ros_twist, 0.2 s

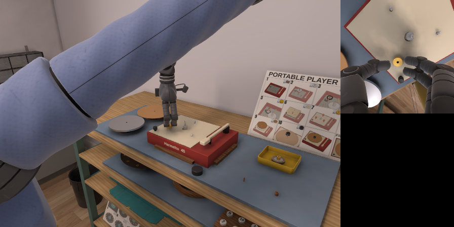R 700 -61 89, 0 0 -100, -65 -76 0, 30, tips 0 -27 158, 15 25 160, -15 25 160. Base. Camera 29 -657 506, 69 61 -39, 65 -76 -3

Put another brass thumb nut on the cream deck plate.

twist: {linear: {x: 0.033, y: -0.032, z: 0.100}, angular: {x: 0.01, y: 0.00, z: 0.13}}
gripper: {position: 0.029}
thumb: {thumb_x: 0.000, thumb_y: 0.000, thumb_z: 0.000}
index: {index_x: 0.000, index_y: 0.000, index_z: 0.000}
middle: {middle_x: 0.000, middle_y: 0.000, middle_z: 0.000}
cmd_vel: {linear: {x: 0.000, y: 0.000}, angular: {z: 0.00}}
